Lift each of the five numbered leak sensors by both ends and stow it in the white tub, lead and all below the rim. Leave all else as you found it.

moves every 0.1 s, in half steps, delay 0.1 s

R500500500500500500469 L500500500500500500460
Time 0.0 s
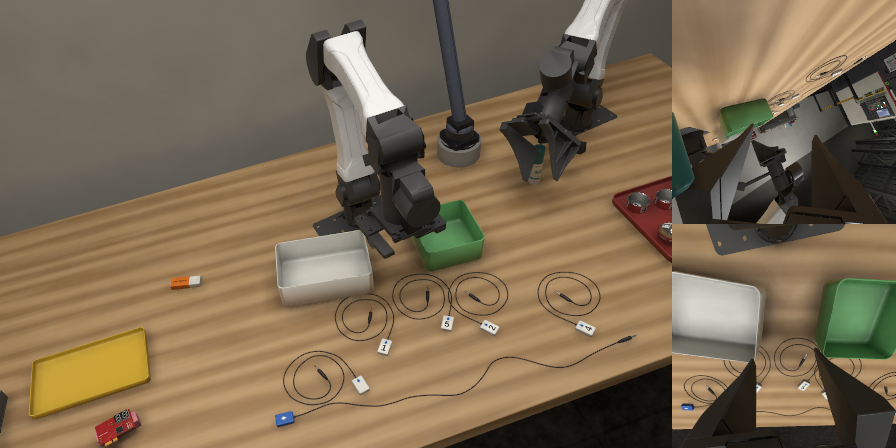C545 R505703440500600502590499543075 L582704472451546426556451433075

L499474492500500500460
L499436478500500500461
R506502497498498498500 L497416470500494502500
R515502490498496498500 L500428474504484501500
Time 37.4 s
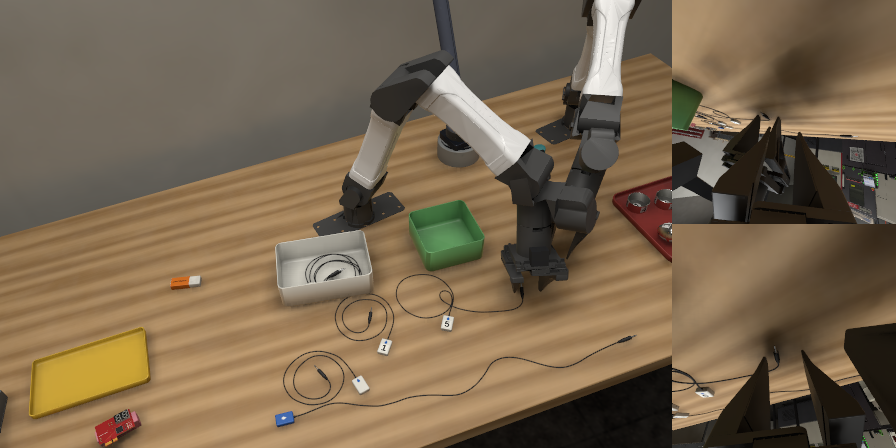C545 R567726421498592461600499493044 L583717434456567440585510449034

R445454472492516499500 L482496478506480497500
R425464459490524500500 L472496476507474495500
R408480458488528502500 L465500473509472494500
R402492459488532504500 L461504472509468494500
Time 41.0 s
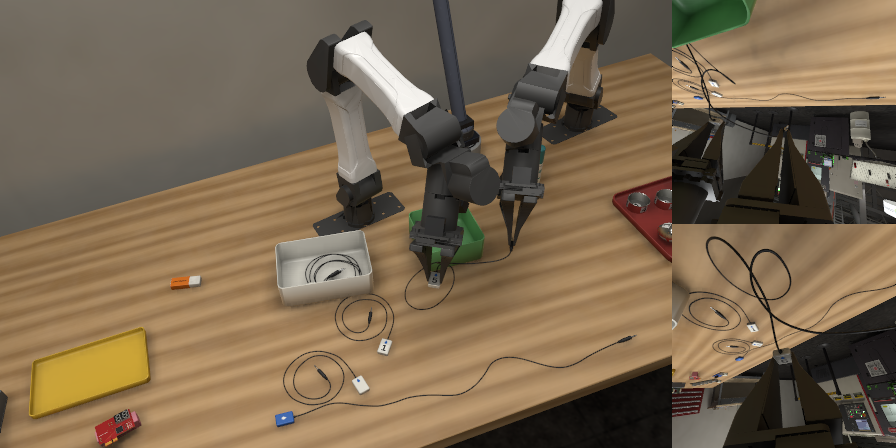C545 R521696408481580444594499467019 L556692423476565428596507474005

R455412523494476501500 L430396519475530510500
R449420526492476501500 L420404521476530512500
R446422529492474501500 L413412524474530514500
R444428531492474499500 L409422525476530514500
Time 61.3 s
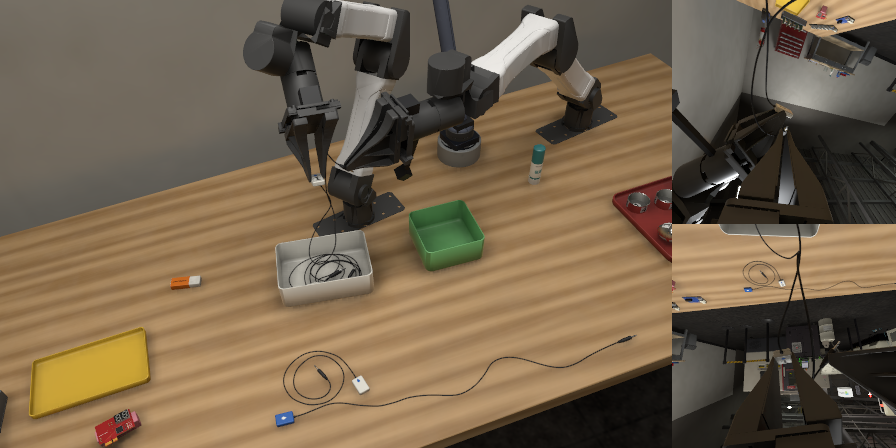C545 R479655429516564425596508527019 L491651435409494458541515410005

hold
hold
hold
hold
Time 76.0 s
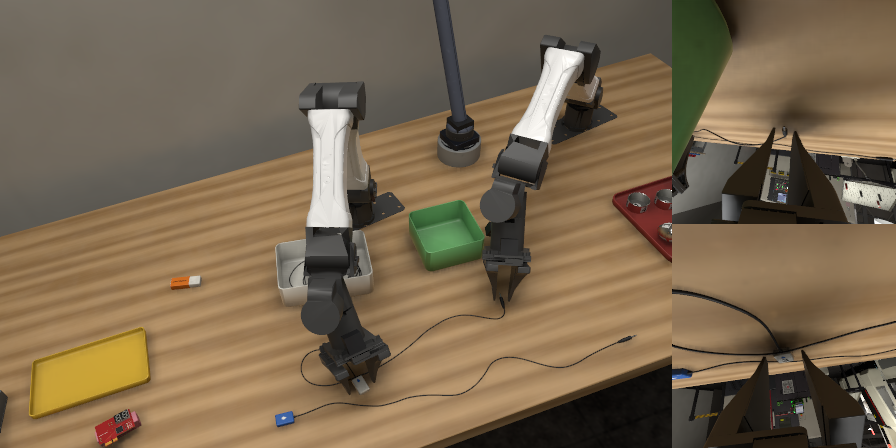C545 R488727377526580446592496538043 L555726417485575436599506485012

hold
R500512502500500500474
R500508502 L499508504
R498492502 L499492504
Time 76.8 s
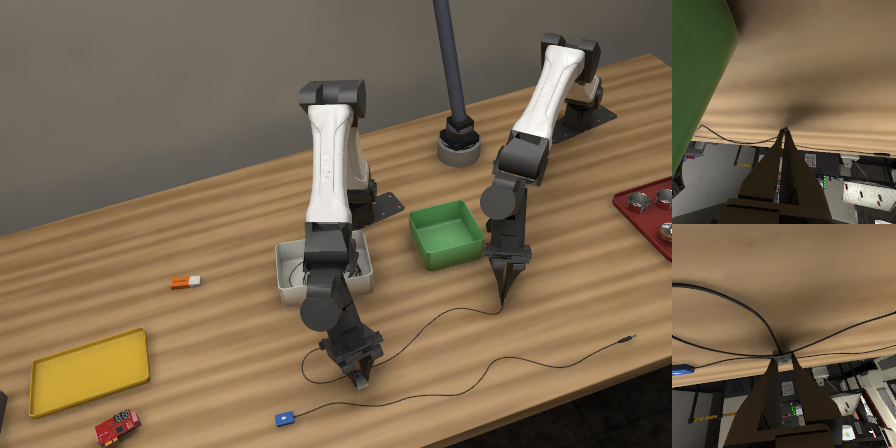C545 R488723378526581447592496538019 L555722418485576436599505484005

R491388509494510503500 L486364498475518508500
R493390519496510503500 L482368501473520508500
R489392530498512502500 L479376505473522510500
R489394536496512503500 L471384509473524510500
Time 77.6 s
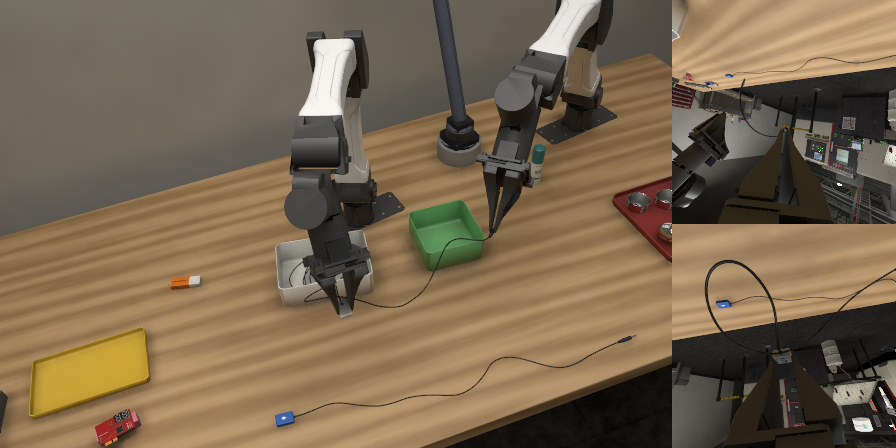C545 R485683388515579440597501525019 L546677419459549423590507456005

R474422569495516505500 L416408517469526521500
R473430573495516505500 L406422521469526521500
R474438577497516505500 L399432524471526521500
R472444581496516503500 L391446525473526522500
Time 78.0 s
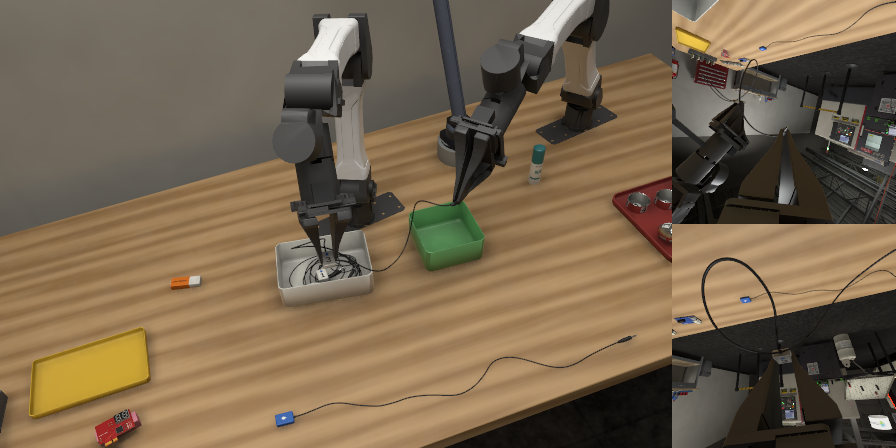C545 R480668400506577437599504515019 L530662422441529425580508440005

R472452579496516503500 L386466522475524522500
R475458575499514504500 L386484522479522520500
R478464568499512504500 L388490522482522517500
R481472560498510502500 L400490520486518514500
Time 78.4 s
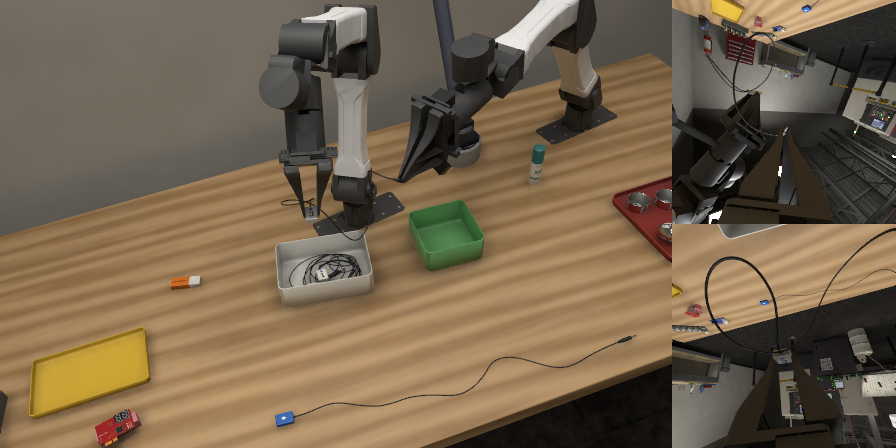C545 R475659415497577436600507504019 L509653427427507432568508427005

R485478549498508502500 L418486517490514512500
R492486528 L447488512493510507500
R498492512
L490498504
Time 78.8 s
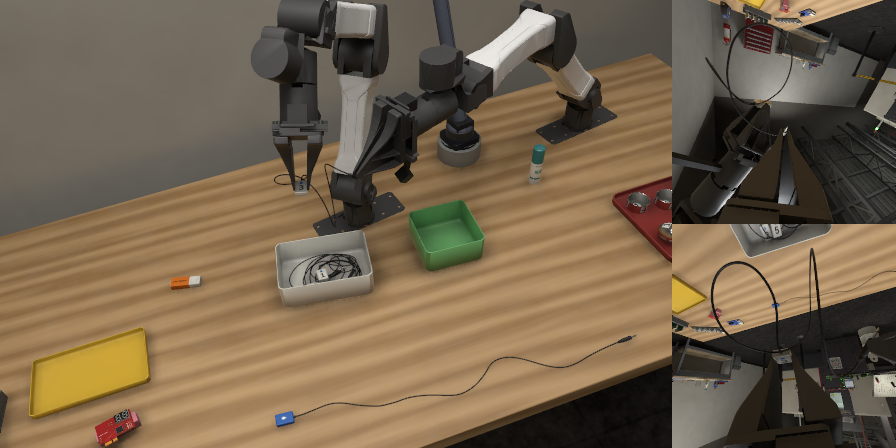C545 R472655424492576436600508498019 L494651430420496439560507420005

hold
hold
hold
hold
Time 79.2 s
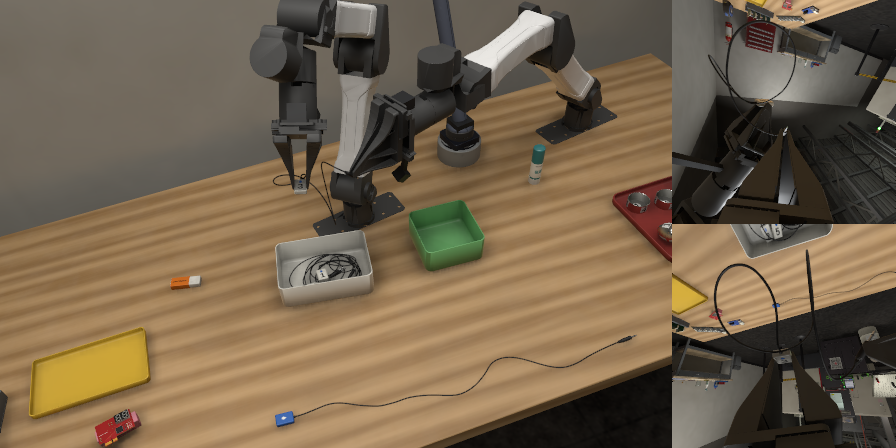C545 R472655425492576436600508498019 L493651430420496440560507420005

hold
hold
hold
hold
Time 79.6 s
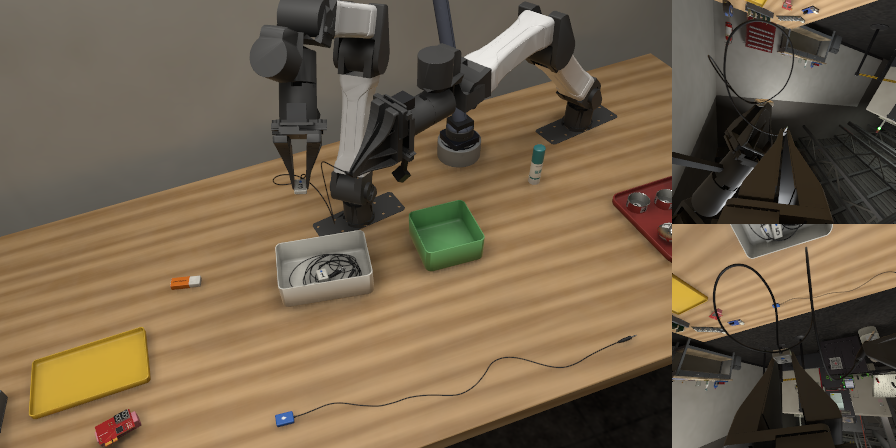C545 R472655425492576436600508498019 L493651430420496440560507420005

hold
hold
hold
R501520504502498498500 L494526503501500496500
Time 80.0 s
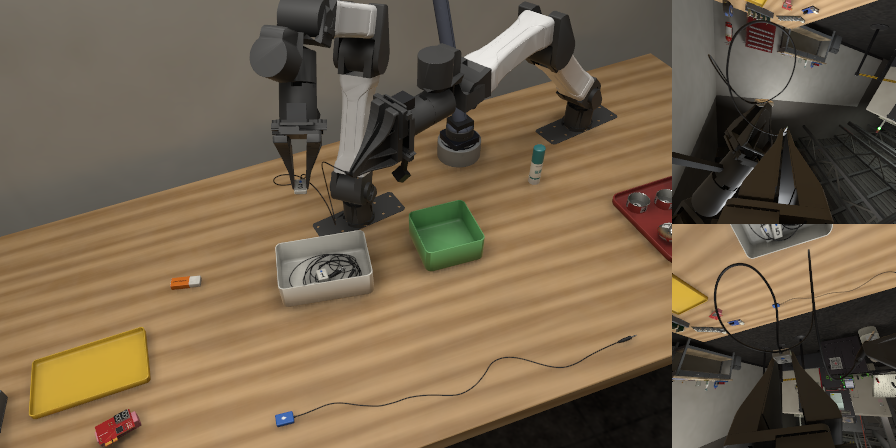C545 R472655425492576436600508498019 L493651430420496440560507420005

R501548506 L493550505504498489500
R500580510505500495500 L489580510507494483500
R498598514505500493500 L488592514509492480500
R496606515507498493500 L484602517511492480500
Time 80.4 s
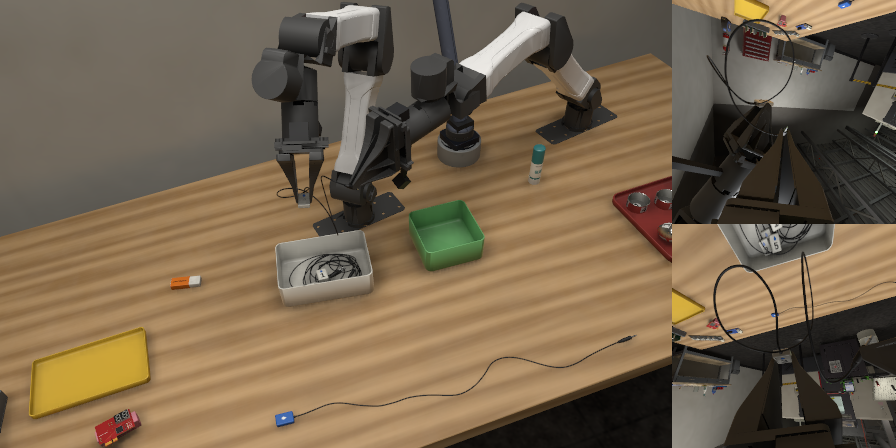C545 R472666426494578438600506498019 L492661432422503438562505422005

R497608517507498493500 L484606517513492478500
R498606512505498495500 L488608512513492478500
R499608508505498495500 L491608507513492478500
R495604505509496494500 L495606505513492478500
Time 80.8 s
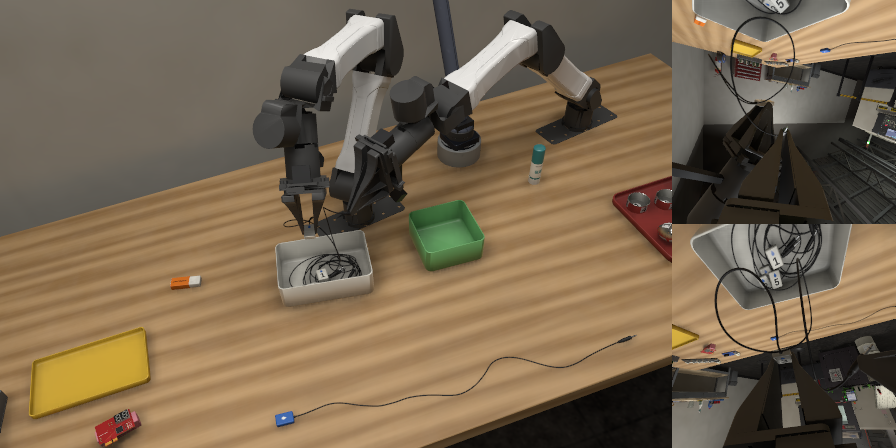C545 R471687429498581441600502500019 L489679434427518435567503426005

R488600502511494492500 L495602505513492478500
R482590501507494493500 L493590507511492480500
R478582499 L491576507510492484500
R480572499501502496500 L491562506508494487500
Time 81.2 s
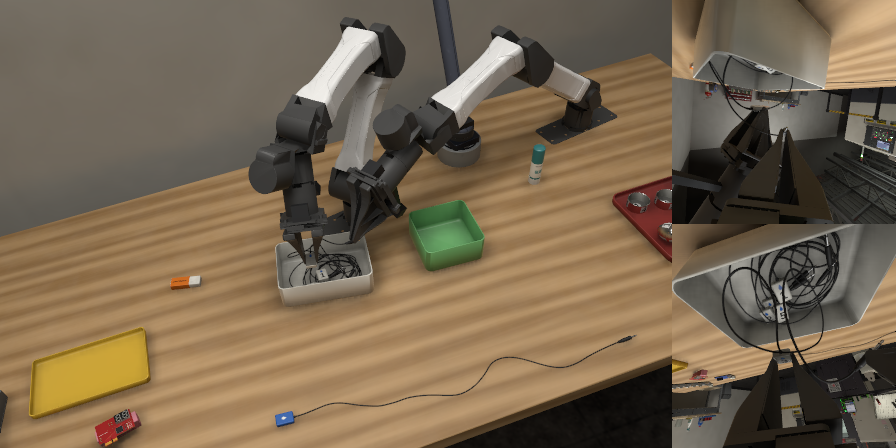C545 R469706429504584446600497503019 L488697435434533433571499429005

R484562499501504496500 L492554503506494489500
R490550500502504498500 L496546501507496491500
R494538501502502498500 L498538500505496493500
R498524500 L498526502503498495500
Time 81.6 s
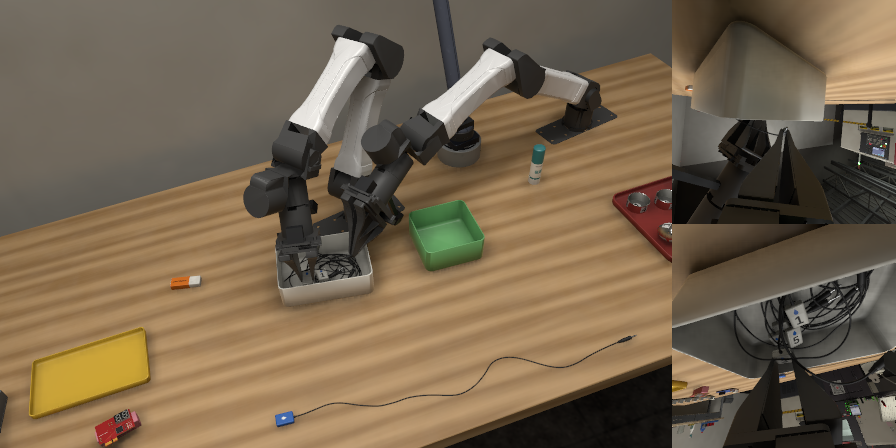C545 R466717429504584447600496501019 L487707436438540432573497432005

hold
hold
hold
hold
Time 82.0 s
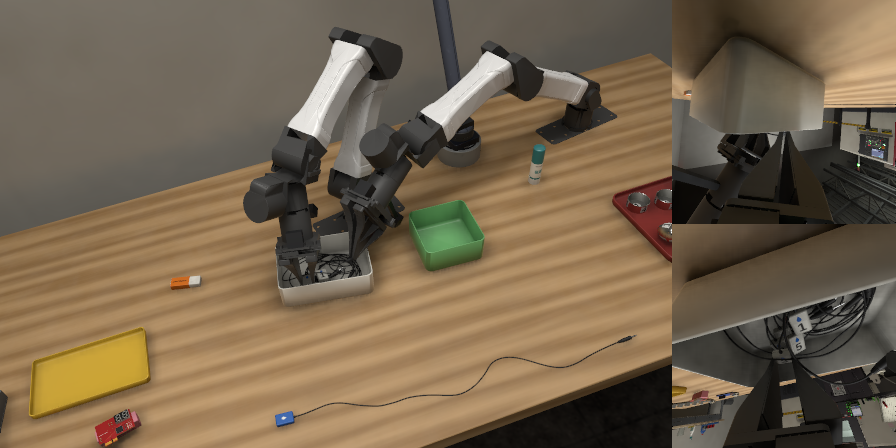C545 R466719429505585447600495501019 L487708436439541432573497432005

hold
hold
hold
R500502500502500500525 L498508502502500500529
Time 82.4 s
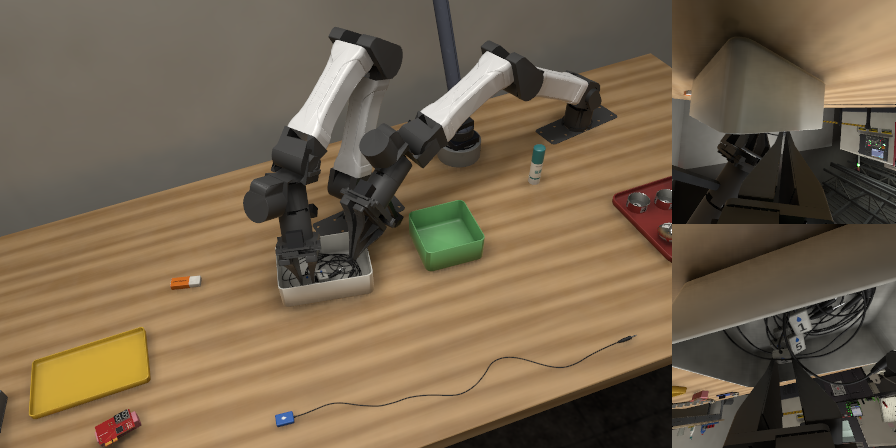C545 R466719429505585447600495501019 L487708436439541432573497432005

hold
hold
L498508502
R498478500 L498486502500500500500
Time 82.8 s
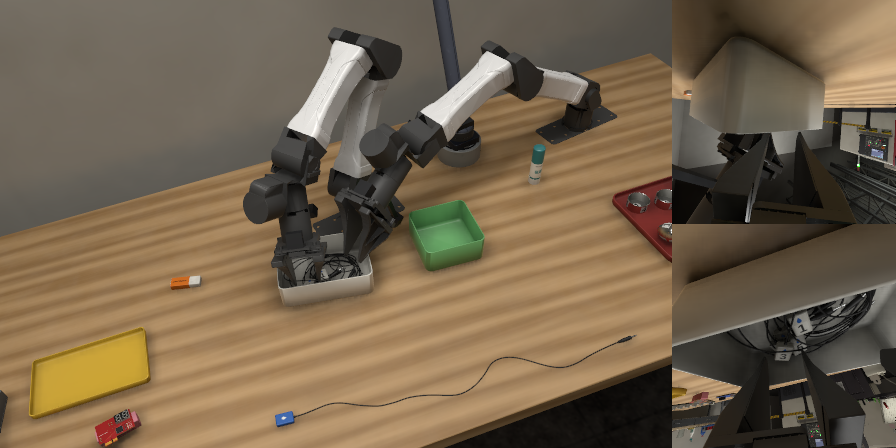C545 R466719429505585448600495501044 L487708436439541432573497432034

R500442500 L499450504
R501414506 L510430513504502499500
R501406516498504502500 L522428537511506494500
R511416531500506502500 L536440561520510489500
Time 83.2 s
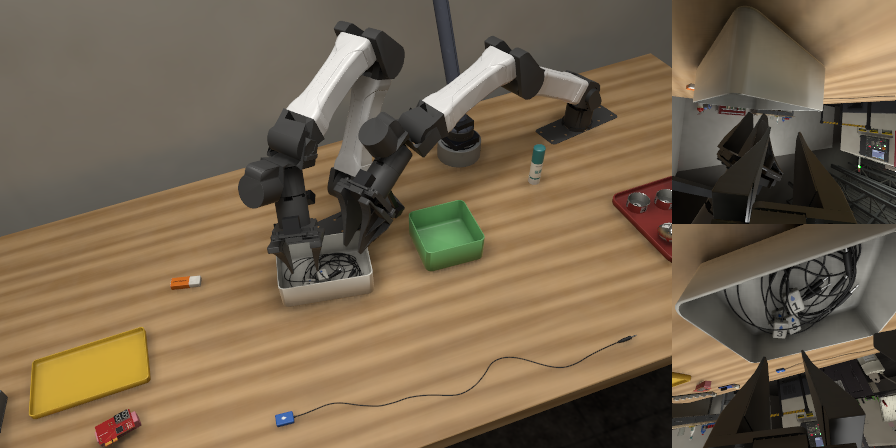C545 R466706430504585447600495500044 L489699439439545435572497431034

R519426546501508504500 L550454573526512484500
R527436554501508504500 L557468582527514481500
R530442560501510504500 L562486587529516479500
R531452556501510504500 L560498584529516481500
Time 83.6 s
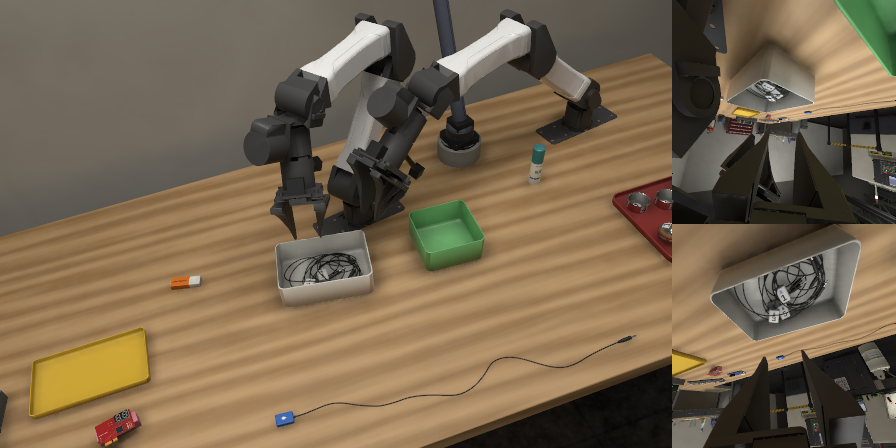C545 R470694438500585447600497495044 L499694451440561448566501425034

R528464552499508504500 L553506577525514482500
R522478539498506502500 L536506559518510487500
R511488520 L521500529
hold
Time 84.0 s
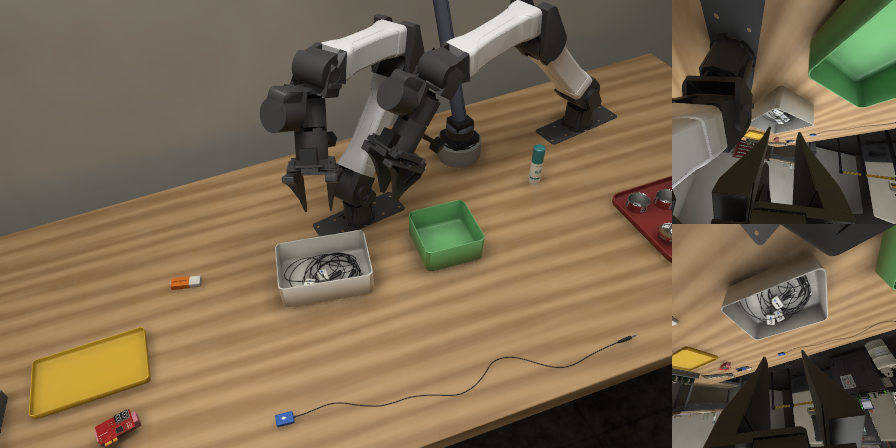C545 R475688447496585447600499490044 L507695463444574463561506421034

R500496502500500502500 L503492504500502500500
hold
hold
hold
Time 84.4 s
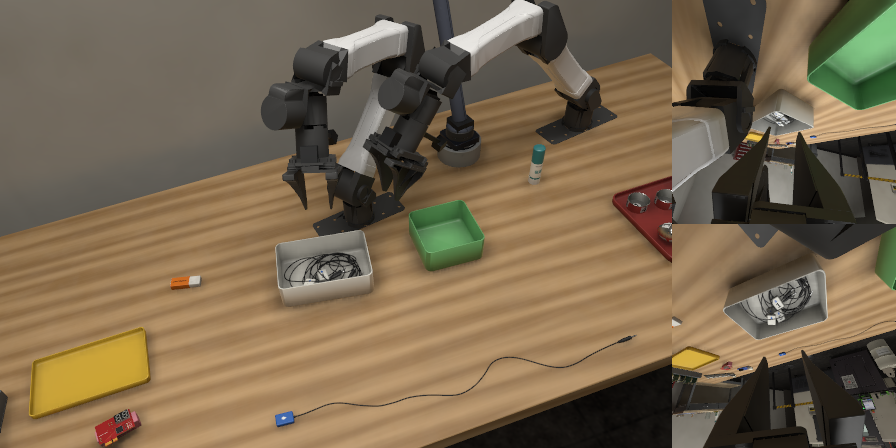C545 R475688447496585448600499490044 L508696464445575464560506420034

hold
hold
hold
hold
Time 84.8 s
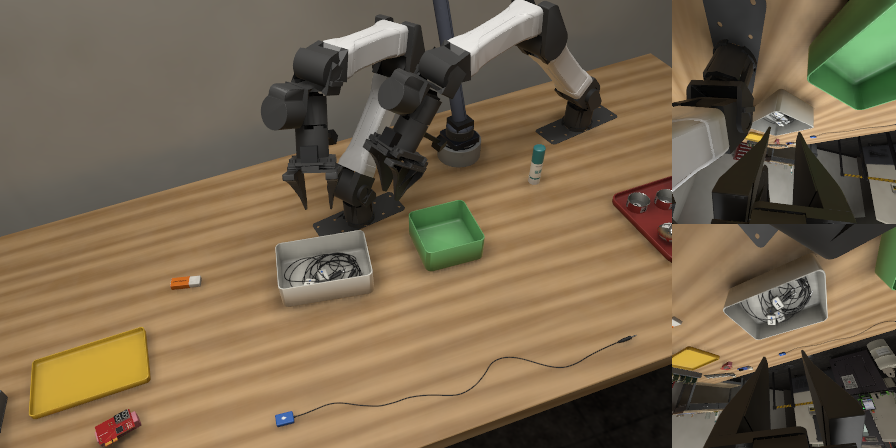C545 R475688447496585448600499490044 L508696464445575464560506420034

hold
hold
hold
hold
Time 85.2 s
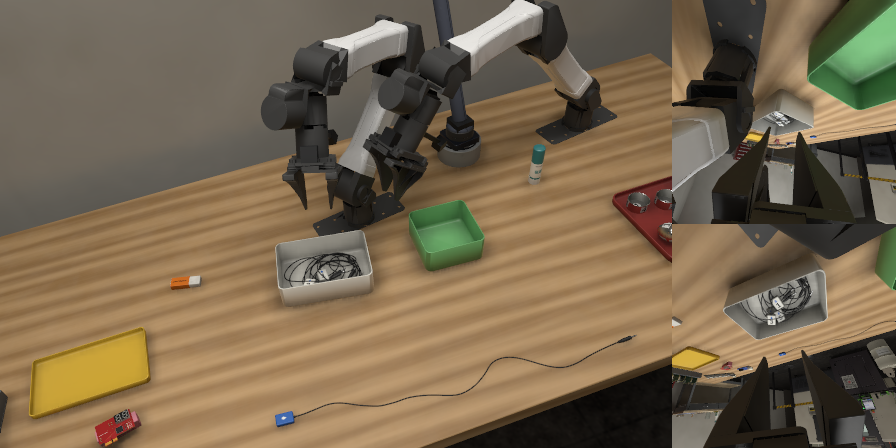C545 R475688447496585448600499490044 L508696464445575464560506420034

done
